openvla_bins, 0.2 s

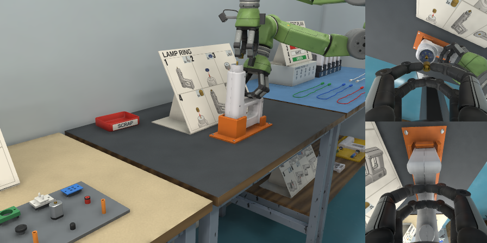R 225 -79 1168, -26 97 2, 74 21 -63, 0, tips 18 -6 129, 18 5 129, -18 6 131, -18 -6 130. L 196 -195 1055, 0 95 31, 37 -28 88, 10, tips 18 14 130, 18 -13 130, -18 -6 131, -18 5 131. Base. Camera 399, 1 -95 -31

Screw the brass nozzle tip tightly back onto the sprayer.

128 128 128 128 128 128 0 128 128 128 128 128 128 128 128 128 128 128 128 122 132 132 128 128 128 0 128 128 128 128 128 128 128 128 128 128 128 128 128 128 128
